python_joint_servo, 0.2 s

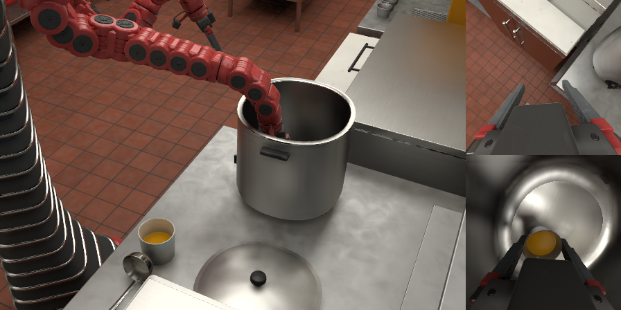R joints 2 26 14 0 7 -23 -98, 687 -413 89, 14 -6 -99, 91 -38 16, 70. L joints 1 13 -30 27 -60 -38 -15, 642 42 263, 41 -10 -90, -2 -99 10, 80. Torso joints 882. Camera 112 -1667 1227, 26 74 -63, 95 -32 1
right.servo_j([0.036, 0.454, 0.242, -0.001, 0.123, -0.407, -1.710])
right.gripper.move(0.070)
left.servo_j([0.015, 0.228, -0.530, 0.477, -1.051, -0.669, -0.265])
left.gripper.move(0.080)
torso.move(0.882)

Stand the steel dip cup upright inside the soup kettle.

right.servo_j([0.046, 0.454, 0.236, 0.000, 0.120, -0.410, -1.706])
right.gripper.move(0.080)
